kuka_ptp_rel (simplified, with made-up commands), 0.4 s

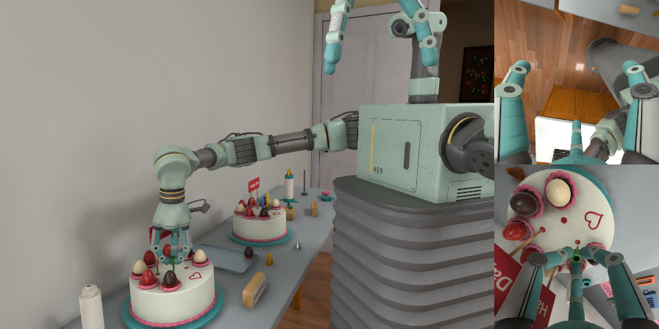R joints 81 19 -80 65 -141 112 111, 624 -142 152, 4 -4 -100, 23 97 -3, 13, tips 0 -14 147, 12 7 146, -13 7 147. L joints 150 39 -108 88 -104 147 -98, 382 246 581, 0 0 -100, 0 -100 0, 142, tips 0 82 147, 71 -41 147, -71 -41 147. Torso joints 455. Base. Camera 667 632 522, -29 -94 -18, -95 30 -2

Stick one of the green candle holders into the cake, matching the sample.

R: PTP_REL {A1 -0.78, A2 -0.05, A3 0.07, A4 -0.34, A5 -0.17, A6 -0.82, A7 0.15}
R: GRIP(0.1)
